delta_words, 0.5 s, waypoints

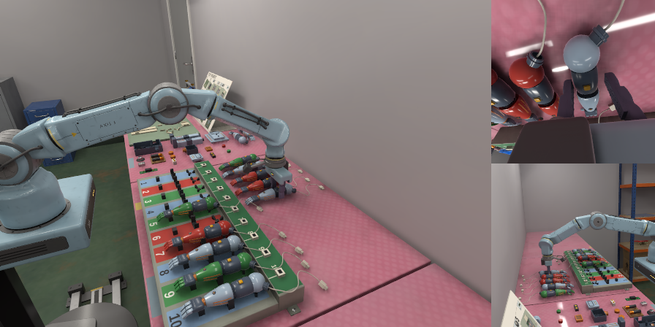R 82 494 827, 0 100 0, 39 0 -92, 43. Base. Camera 492, -1 44 90, 100 3 0

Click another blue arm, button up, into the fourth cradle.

R right 1 down 9 near 1 tipaway 0 B500500500
